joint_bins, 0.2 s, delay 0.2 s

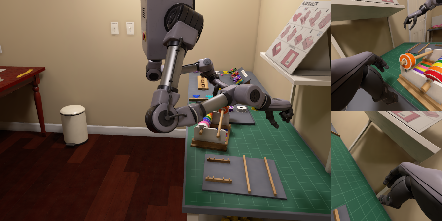R joints -27 27 134 13 -42 6, 410 -310 217, 42 0 -91, 88 25 41, 30, tips 15 24 124, 22 69 125, 5 69 126, -11 40 66, -27 38 59. L joints -13 23 118 71 -71 -30, 359 186 123, -13 -46 -88, -70 67 -25, 73, tips 15 -2 125, 24 -90 125, 5 -91 126, -11 -40 66, -27 -38 59. Torso joints 521. Base. Camera -200 -1217 670, 16 91 -38, 99 -17 0

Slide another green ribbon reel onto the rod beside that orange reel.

128 129 128 128 128 129 78 128 128 128 128 128 128 128 128 128 128 128 128 128 128 128 123 125 136 104 128 115 195 128 128 128 128 128 128 128 128 128 128 128 128 128 128 128 128 128 128 128
